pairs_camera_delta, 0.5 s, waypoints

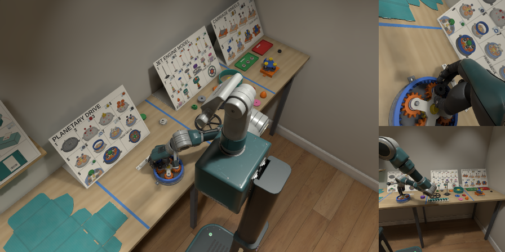R -135 187 1492, 0 62 79, -100 -6 5, 27, tips 13 28 123, 24 70 125, 6 70 125, -10 40 66, -21 39 60. Base. Camera 1351, 0 -61 -79

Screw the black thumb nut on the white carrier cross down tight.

position x=-2 y=-1 z=+1 rotation rx=-0.1 ry=-26.8 rz=-34.2 grip=-15 thumb thumb_x=+3 thumb_y=+6 thumb_z=+0 index index_x=+0 index_y=-8 index_z=+0 middle middle_x=+0 middle_y=-8 middle_z=+0 ring ring_x=+0 ring_y=+0 ring_z=+0 little little_x=+0 little_y=+0 little_z=+0 | base forward=+0 left=+0 turn_left=+0.0
